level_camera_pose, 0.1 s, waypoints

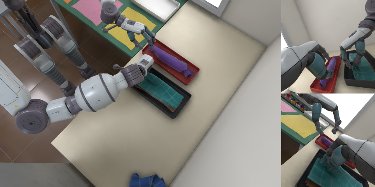R 26 970 497, 6 99 12, 55 -13 82, 0, tips 22 53 151, 30 71 154, 6 67 153. L 28 912 614, 46 81 -38, -83 54 14, 44, tips 22 -26 153, 30 -90 155, 6 -91 154. Base. Camera 1047, 0 94 34, 100 0 0
R506742374506599512555487582000t500500500i500500500m500500500 L507728404546581462417554514044t500500500i500500500m500500500 B500500500

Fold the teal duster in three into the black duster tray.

R508742376511597520553477582001t501511496i500489496m499500499 Li500501500
